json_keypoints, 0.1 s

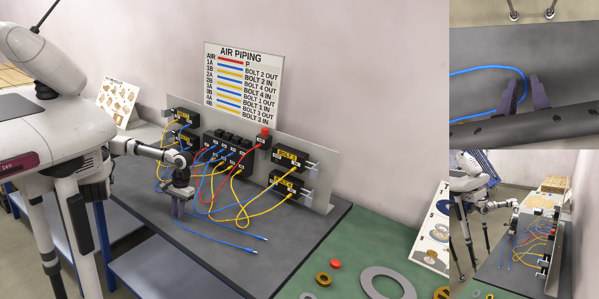R 544 -46 871, -21 -4 -98, -18 98 0, 23. Base. Camera -150 -853 1705, 69 57 -46, 65 -76 4
{"arm": {"points": [569.3, -40.9, 988.2, 547.9, -66.9, 871.1, 540.2, -24.9, 871.0]}, "base": [0.0, 0.0, 0.000]}

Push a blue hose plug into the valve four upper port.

{"arm": {"points": [574.0, -40.4, 1010.1, 552.8, -66.2, 892.9, 545.2, -24.2, 892.8]}}
